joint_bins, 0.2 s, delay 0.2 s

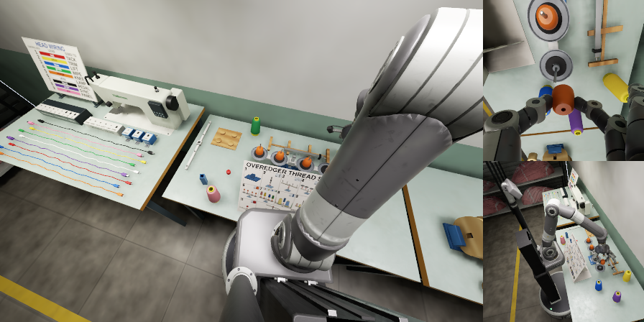R joints 6 14 -25 119 -20 52 -17, 439 -262 964, -3 -19 -98, 93 -37 4, 29, tips 0 -28 175, 30 107 171, 0 25 177, -30 96 176. Torso joints 714. Base. Camera 7 162 1567, 51 4 -86, 9 -100 0

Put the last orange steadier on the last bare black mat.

128 130 129 131 130 122 131 23 128 128 128 128 128 128 128 128 128 128 128 128 128 128 128 128
